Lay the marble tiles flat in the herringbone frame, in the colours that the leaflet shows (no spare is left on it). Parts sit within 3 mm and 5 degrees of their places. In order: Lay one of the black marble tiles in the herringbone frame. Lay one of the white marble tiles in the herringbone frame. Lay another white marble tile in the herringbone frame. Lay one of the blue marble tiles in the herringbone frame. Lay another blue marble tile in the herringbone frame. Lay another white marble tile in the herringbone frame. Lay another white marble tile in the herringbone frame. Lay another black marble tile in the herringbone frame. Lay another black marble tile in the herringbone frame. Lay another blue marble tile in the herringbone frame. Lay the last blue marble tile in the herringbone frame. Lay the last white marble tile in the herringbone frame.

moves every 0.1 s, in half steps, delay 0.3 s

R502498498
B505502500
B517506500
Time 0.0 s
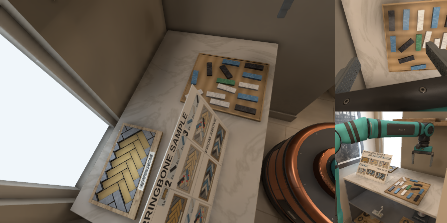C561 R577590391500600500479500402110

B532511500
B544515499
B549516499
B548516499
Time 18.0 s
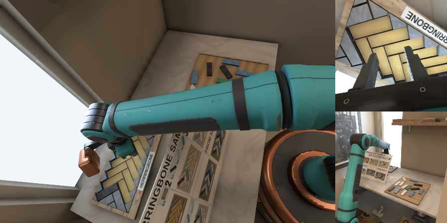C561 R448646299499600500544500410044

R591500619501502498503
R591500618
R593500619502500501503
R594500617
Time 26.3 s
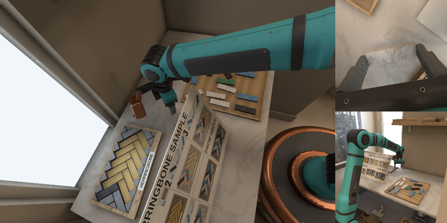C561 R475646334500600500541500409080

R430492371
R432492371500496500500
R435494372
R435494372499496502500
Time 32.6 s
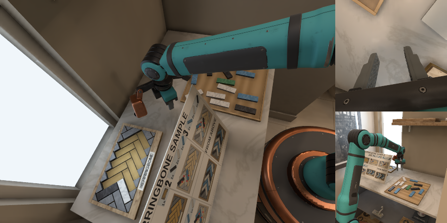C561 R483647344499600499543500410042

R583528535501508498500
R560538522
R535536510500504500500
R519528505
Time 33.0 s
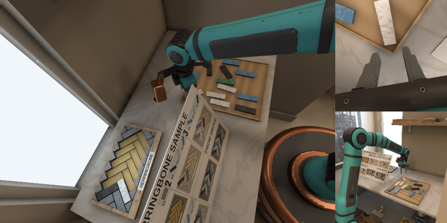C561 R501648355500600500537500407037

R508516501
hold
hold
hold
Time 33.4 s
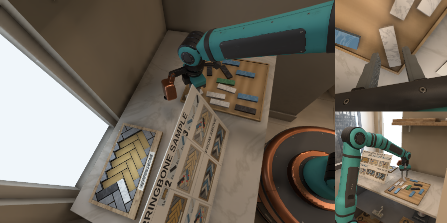C561 R506654357500600500535500406037

hold
hold
hold
R500498496
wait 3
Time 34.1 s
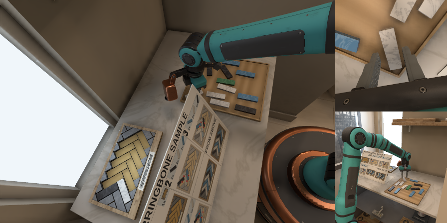C561 R507655357500600500535500406037

hold
R501508498
R499518497
R499524497
R499520497
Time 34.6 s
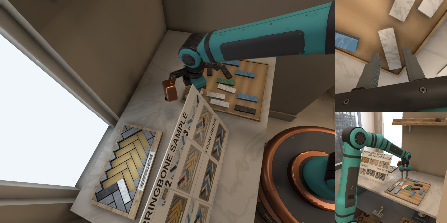C561 R506655357500600500535500406037

R501512498
hold
hold
R501498498502500501463
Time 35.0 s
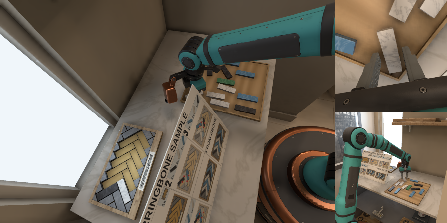C561 R506658357500600500535500406037

hold
hold
R501496498500500500500
hold
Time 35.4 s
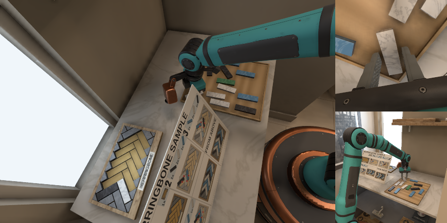C561 R506659357500600500535500406024

hold
R501484498
R497468497500498500500
R483444489500494500500
R461430479500490500500
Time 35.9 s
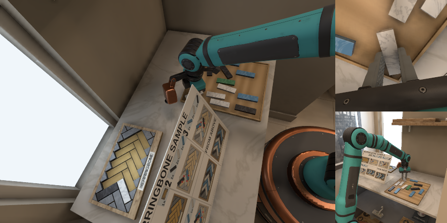C561 R506659357500600500535500406024

R429436462500482500500
R401452447500474500500
R383476434500470500500
R377494424500468500500
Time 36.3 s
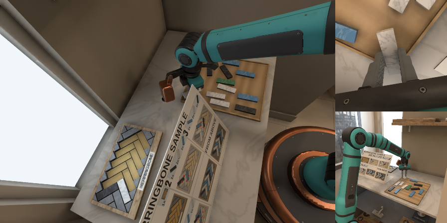C561 R501650354500600500540500408024

R380506416500470500500
R382510408500474500500
R389508400499478502500
R394506393499484502500
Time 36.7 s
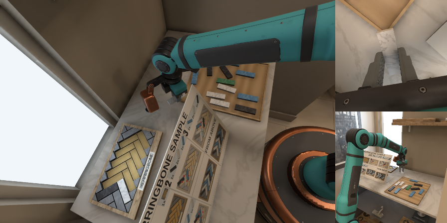C561 R482648344500600500554500416024

R403500386499488502500
R408496380
R411492377499498502500
R414488375499504502500
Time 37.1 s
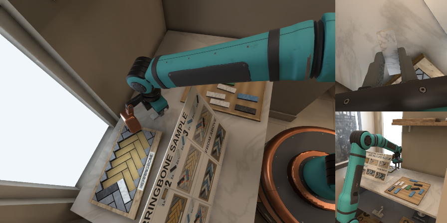C561 R465649327500600500563500422024

R417486375499508502500
R417484373500510500500
R417484376500512500500
R417484375499514502500
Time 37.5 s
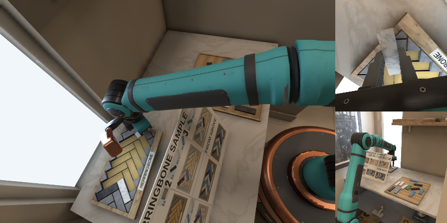C561 R450648308500600500562500422024

R417488376499514502500
R418494378499516502500
R425502386499516502500
R434514400500514500500
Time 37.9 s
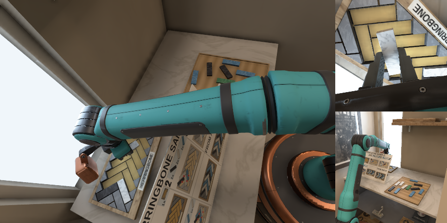C561 R437646288500600500556500417024

R450526422499512502500
R464534444
R479534468
R491524483
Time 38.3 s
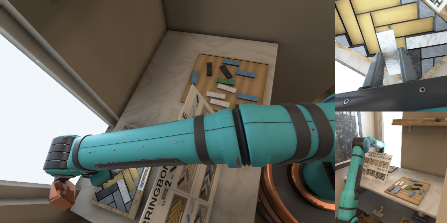C561 R426648272500600501550500413024

R497514494500502500500
R500506500
hold
hold
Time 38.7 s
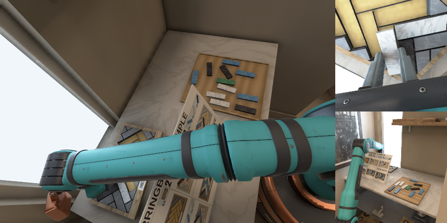C561 R423653267500600500548500412024

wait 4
R503496504
hold
hold
hold
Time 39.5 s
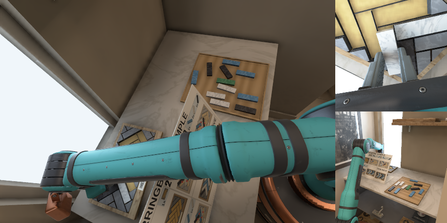C561 R423653267500600500548500412024

hold
R504504502
R504512502
R502518501
R501516503
R502510501
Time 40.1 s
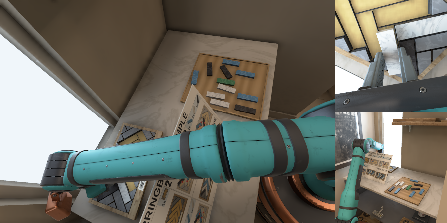C561 R423654268500600500548500412024

R502504501
hold
hold
R502498501500500500510
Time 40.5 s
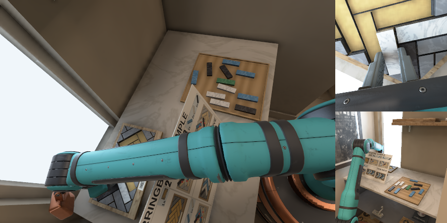C561 R423657268500600500548500412024

R504496502500500500508
hold
hold
hold
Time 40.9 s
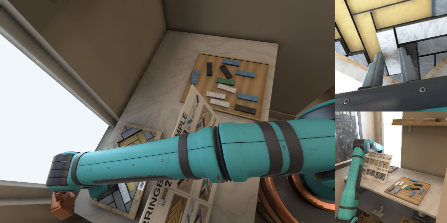C561 R423657268500600500548500412032

hold
R504484505
R509470514
R520456534499498502500
R537450558499496502500
R553454583500494500500
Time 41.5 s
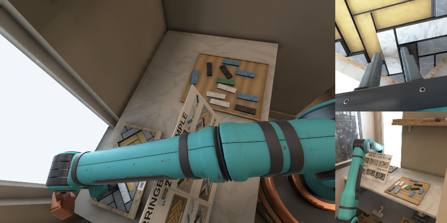C561 R423656268500600500548500412032

R565460602500494500500
R573472615
R579480619500496500500
R581486619500496500500
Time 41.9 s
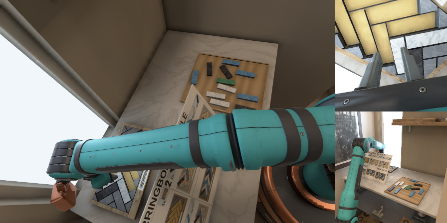C561 R429649277500600500550500413032

R582490621500496500500
R583494618
R584498619501498498500
R586500616
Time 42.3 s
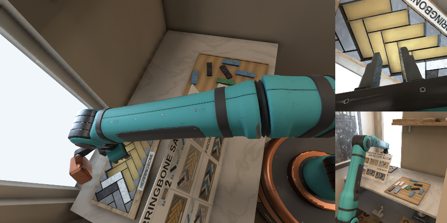C561 R440646296500600500552500414032

R588502616
R590500613500502500500
R593500612500504500500
R595500608500508500500
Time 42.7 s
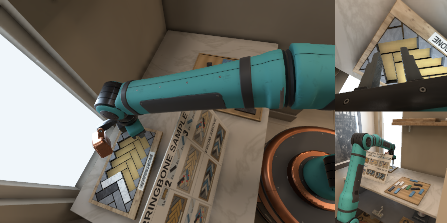C561 R453646314500600500553500415032

R601502604503510499500
R607500597503514499500
R612500590503518499503
R620498580500522500500
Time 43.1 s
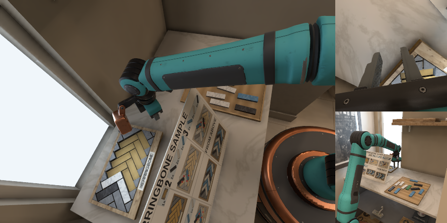C561 R468647332500600499550499414032

R624498569500526500500
R631494554501532498500
R636494543501536498500
R642492527503538499500
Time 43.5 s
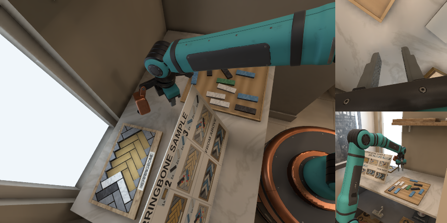C561 R486647347500600500542500409035

R644492516502540501500
R644492504502542501500
R644494496500544498500
R643496490500544498500
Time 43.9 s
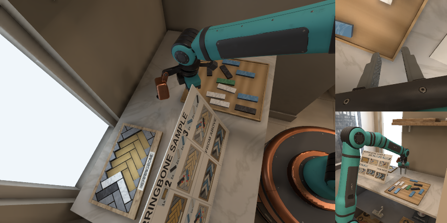C561 R507647354500600500523500403035

R644498485500544498500
R645502480500544500500
R641506478500542500500
R630512476500540498500
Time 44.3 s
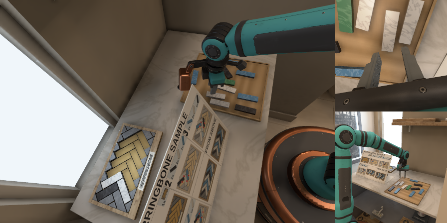C561 R530646353500600500500500400035

R614520477500534498500
R590528479502528498500
R566534485502520499500
R541530490502512499500
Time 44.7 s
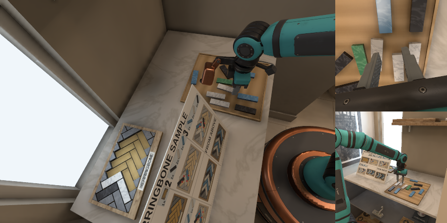C561 R551648350499600500477500403035

R523526494
hold
hold
hold
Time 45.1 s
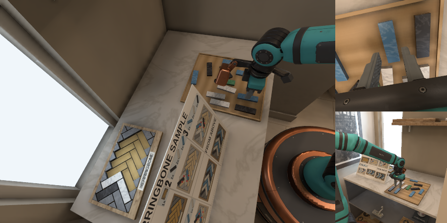C561 R562653348500600500466500406035

hold
hold
hold
R501498497
R501498496
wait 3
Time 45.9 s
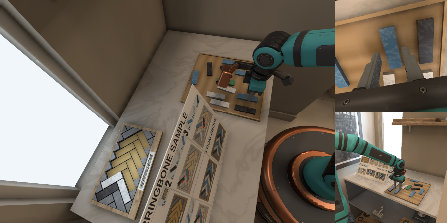C561 R562654348500600500466500406035

R500510500
R500520500
R500526500
R502522499
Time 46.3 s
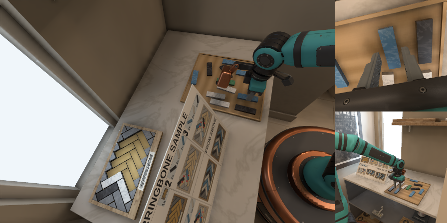C561 R562655347500600500466500406035

hold
hold
R501502497
R501500497500500500465
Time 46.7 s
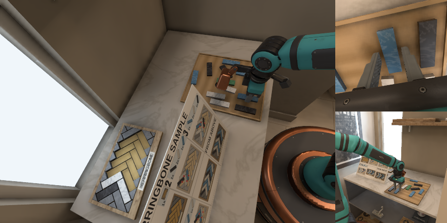C561 R562659348500600500466500406035

hold
hold
hold
hold
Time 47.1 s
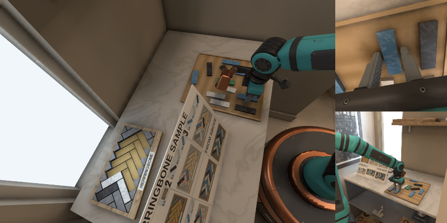C561 R562659348500600500466500406024

hold
R500484500500502500500
R494468502
R476446509500510500500
R451434516500518500500
R418432527500528500500
R391442535500536500500
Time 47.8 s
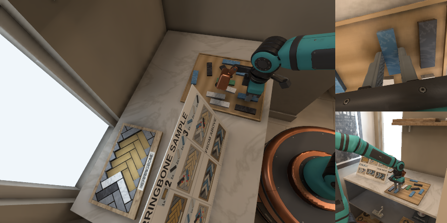C561 R562656348500600500465500406024

R373456539500544500500
R363470541500548500500
R356480537501550502500
R354488533501552502500
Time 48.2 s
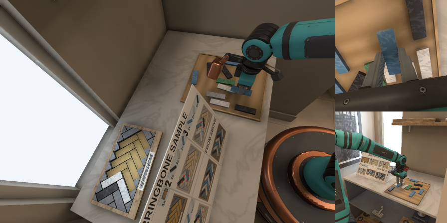C561 R549647352501600500451501413024

R351494524500552503500
R352496516500552503500
R353498501500550503500
R354498485500550500500
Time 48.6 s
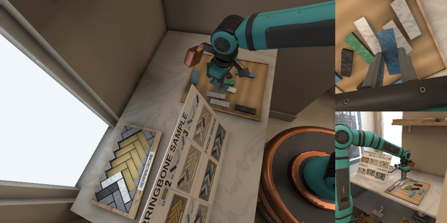C561 R526644358501600500429501430024

R358498459500546500500
R366498436500540500500
R380496414501532503500
R393494395499524502500
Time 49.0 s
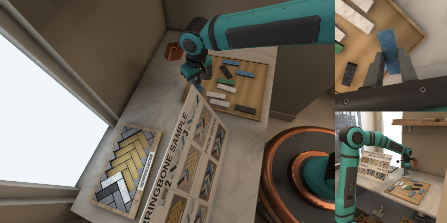C561 R503644359501600500412501453024

R405494383
R412494375500508500500
R418496371500502500500
R421494369499498502500
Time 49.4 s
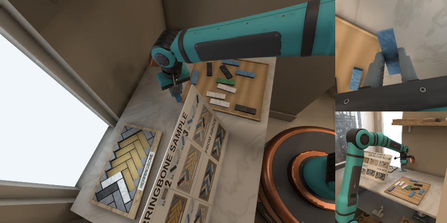C561 R483644346500600500405500469024

R423494368499494502500
R427496366499492502500
R428496366500490500500
R429498365498488499500
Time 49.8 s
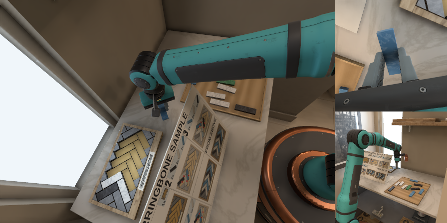C561 R470643326501600500405501470024

R429500365498488499500
R430504366497486501500
R430508366499486502500
R431514368499486502500
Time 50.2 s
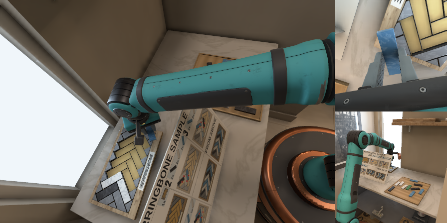C561 R458643304501600501406501465024

R437518377499486502500
R443526393497486501500
R458532416497488501500
R469536437
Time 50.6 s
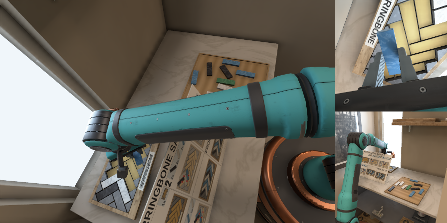C561 R446645283500600501409501458024

R481532463500496500500
R491526479
hold
R501506498
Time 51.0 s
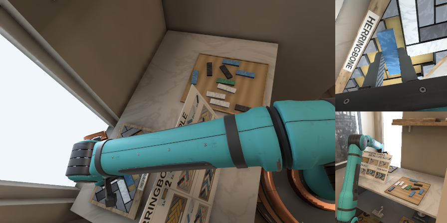C561 R439650270500600500412500453024

hold
hold
hold
hold
